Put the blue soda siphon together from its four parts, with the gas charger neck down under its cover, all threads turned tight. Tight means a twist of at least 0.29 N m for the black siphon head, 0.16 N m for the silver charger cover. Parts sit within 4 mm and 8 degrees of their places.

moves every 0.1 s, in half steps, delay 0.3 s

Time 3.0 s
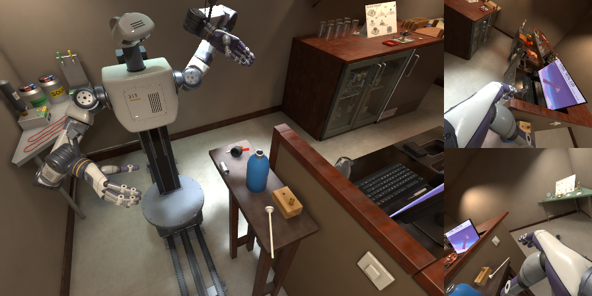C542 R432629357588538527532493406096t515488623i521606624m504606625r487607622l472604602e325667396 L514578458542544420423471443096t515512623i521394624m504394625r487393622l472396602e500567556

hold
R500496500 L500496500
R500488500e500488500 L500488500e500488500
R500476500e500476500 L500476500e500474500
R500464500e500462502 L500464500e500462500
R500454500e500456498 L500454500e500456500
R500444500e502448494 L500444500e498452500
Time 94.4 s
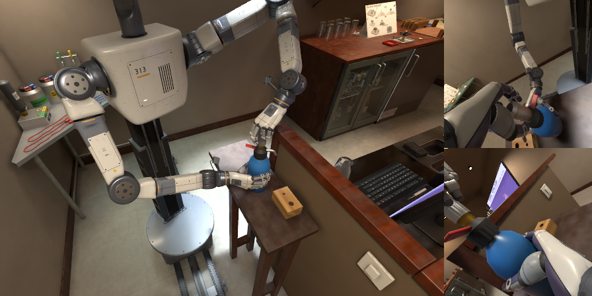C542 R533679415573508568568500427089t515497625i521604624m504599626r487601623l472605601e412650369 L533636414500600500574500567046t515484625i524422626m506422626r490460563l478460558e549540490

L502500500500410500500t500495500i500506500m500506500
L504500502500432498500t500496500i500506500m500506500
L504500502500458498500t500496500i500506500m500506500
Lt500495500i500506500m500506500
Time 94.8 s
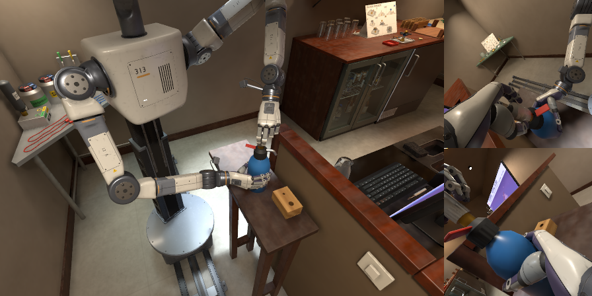C542 R533679415573508568568500427089t515497625i521604624m504599626r487601623l472605601e412650369 L533636413499600500503500600036t515479625i524428626m506428626r490460566l479461560e539523487

Lt500495500i500506500m500506500
Lt500497499i500503499m500502499
Lt501489497i499505498m500505497r500500498l500500498
L500502500500504500500t501482495i499508497m500508496r500500497
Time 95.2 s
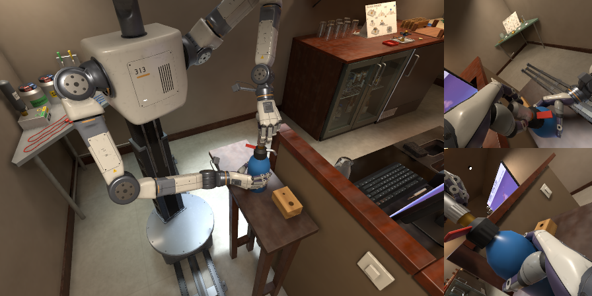C542 R533679415573508568568500427089t515497625i521604624m504599626r487601623l472605601e412650369 L533636414500600500484500599027t515476625i524433626m506434626r490459566l479461560e537520483

L500500500500518500500t502481495i499510497m500509496l501500497
L500500500500540500500m500510497r500500497
L498500500500568500500r500500497l501499497
L498500500500590500500t501481495
L498500500500604500500i498509498r500500497l500500498
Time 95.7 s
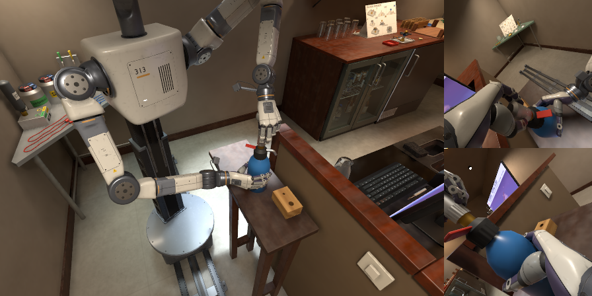C542 R533679415573508568568500427089t515497625i521604624m504599626r487601623l472605601e412650369 L533636413500600500497500600025t516474624i524434625m506435625r491460563l479461557e539522486

L500502502500610500500m499508497l500500498
L500502502500612500500r499500497l500500498
L500502502502612500500
L498502502502612500500r500499498l500499498
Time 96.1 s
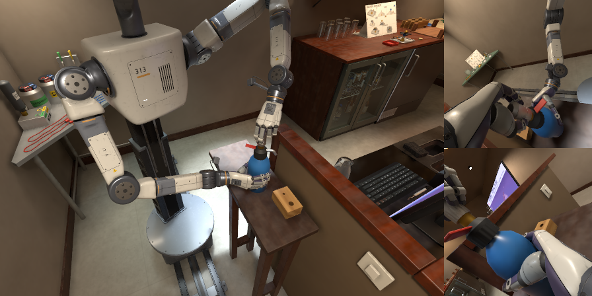C542 R533679415573508568568500427089t515497625i521604624m504599626r487601623l472605601e411650369 L533636413501600500561500579025t516475624i524435625m506435625r491460560l479460554e546535492

L498502500502610502500
L500502500502606500500e507514412
L500502502502598500500t500486496i499507498m501506497
L500502502502580500500t500495499i500503499m500502499
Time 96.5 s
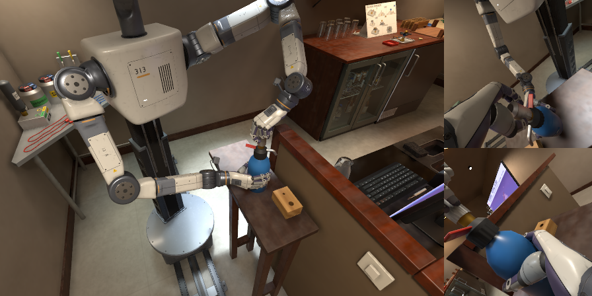C542 R533679415573508568568500427089t515497625i521604624m504599626r487601623l472605601e412650369 L533636414501600499597499523024t516474624i524434626m505435625r490459557l479459552e550541484

L500500502502552500500t500501500i500499500m500499500
L500500500500510500500t500503500i500497500m499497500
L500502502500470500500t500505500i500495500m500495500
L500502502500434500500t499510500i500488500m500487500r500501504l500500503
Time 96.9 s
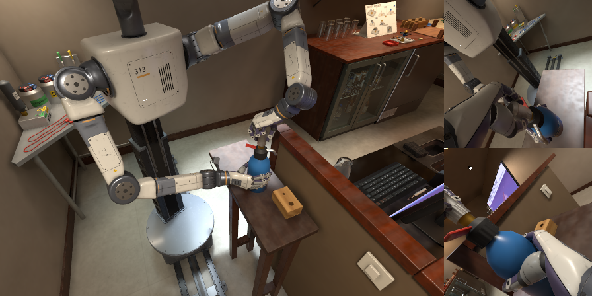C542 R533679415573508568568500427089t515497625i521604624m504599626r487601623l472605601e412650369 L533636414500600500593500462026t516475624i524434625m505435625r491459557l479459551e551543468

L500500500500410500500t499507500i500491500m501490500l500501503e504498573
L500498498500396500500t499503500i500495500m501495500r499499505l500502506
L500498500500390500500r499500505
L500500500498388500500i500501500l500501504e484484591
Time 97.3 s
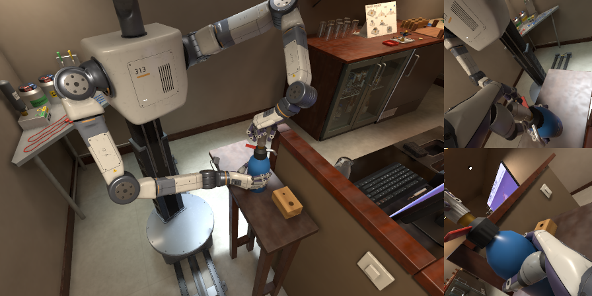C542 R533679415573508568568500427089t515497625i521604624m504599626r487601623l472605601e412650369 L533637414500600500600500495046t515484625i524423626m505423625r491460560l479460554e551543475

Rt499535501r501493501 L500500500498386500500r500500502
L498500498498386500500r500500502
L498498498498388500500t500495500i500505500m500505500
L498498498500392500500i500505500
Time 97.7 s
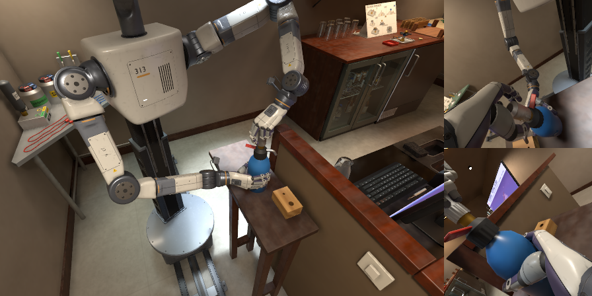C542 R533679415573508568568500427089t515497625i521604624m504599626r488601623l472605601e412650369 L533637414500600500575500566046t515484625i524423626m506423625r490460565l478461559e548539491

L502498500500402500500t500495500i500506500m500505500
L504500500500422498500t500495500i500506500m500505500
L504502502500446498500t500495500i500506500m500505500
L502502502500472498500t500495500i500506500m500505500
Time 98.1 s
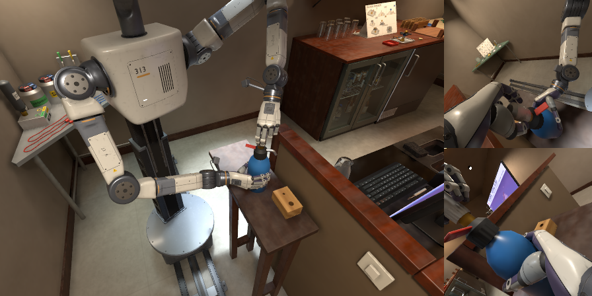C542 R533679415573508568568500427089t514497625i521604624m504599626r488601623l472605601e412650369 L533636413499600500517500598038t515480625i524427626m506427625r490460566l478461559e542528491

L500500500500490500500t500495500i500503500m500505500
Lt500500499i499501500m500503500
Lt501492498i499505498m500503498r500500499
Lt502485496i499508497m500506497r500500497l501499498
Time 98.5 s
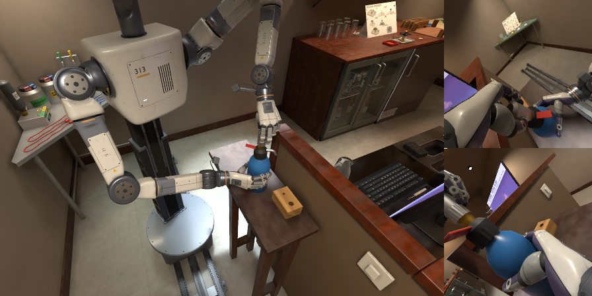C542 R533679415573508568568500427089t514497625i521604624m504599626r488601623l472605601e412650369 L533636414500600500484500599028t515476625i524433626m506432626r490460566l478461559e537520482

L500500500500512500500i499508498l501499497
L500500500500528500500r500500497
L500500500500554500500r500500497l501499498
L498500500500580500500r500500497l501499498
L500500500500598500500r500500497l500500498
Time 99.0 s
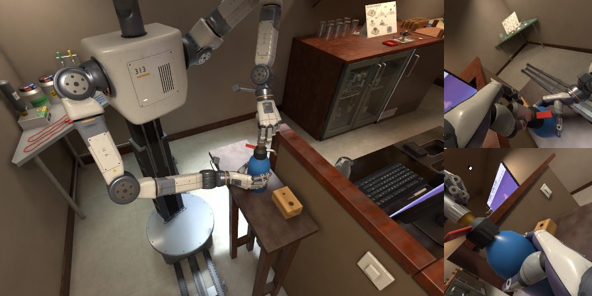C542 R533679415573508568568500427089t514497625i521604624m504599626r488601623l472605601e412650369 L533636414500600500486500599025t515474624i524434625m506434625r490460564l479461557e537520482

L500500500500608500500t501484496i499508498r500499497l500500498
L500500502500612500500t501482496i499509498m500506498l500500498
L500500502500612500500t501481494i498510497m500507497r500499497l500499498
L500500500502612500500t501481495i498510497l500499498
